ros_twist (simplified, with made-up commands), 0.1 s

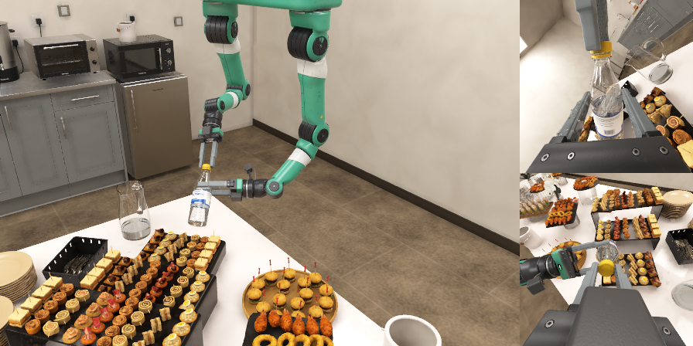R 223 -43 337, 61 50 -61, 48 -85 -22, 30. L 279 -1 280, 66 -75 -3, -47 -38 -79, 58. Base. Camera 1088 1044 994, -65 -62 -45, -69 72 1

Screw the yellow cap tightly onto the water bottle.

right_twist: {linear: {x: -0.005, y: 0.007, z: 0.002}, angular: {x: 0.08, y: 0.04, z: -0.03}}
right_gripper: {position: 0.001}
left_twist: {linear: {x: 0.000, y: 0.003, z: -0.008}, angular: {x: 0.04, y: 0.08, z: -0.07}}
left_gripper: {position: 0.051}
cmd_vel: {linear: {x: 0.000, y: 0.000}, angular: {z: 0.00}}
